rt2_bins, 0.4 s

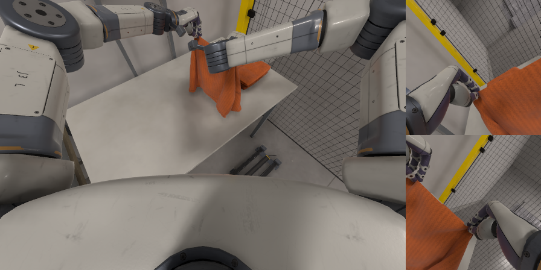R 651 -123 1173, 48 -26 -84, 73 -41 54, 0, tips 14 41 124, 22 50 126, 5 51 126, -13 47 122, -28 49 109. L 808 22 1173, 39 -38 -84, -60 59 -54, 0, tips 15 -38 124, 21 -50 126, 8 -50 126, -13 -47 121, -28 -49 110. Base. Head 0 63. Camera 113 0 1515, 45 0 -89, 0 -100 0

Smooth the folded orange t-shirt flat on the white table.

0 107 151 109 131 134 131 255 128 128 128 128 128 128 128 128 128 128 128 128 128 128 128 107 152 109 133 134 129 255 128 128 128 128 128 128 128 128 128 128 128 128 128 128 128 128 128 128 128 128
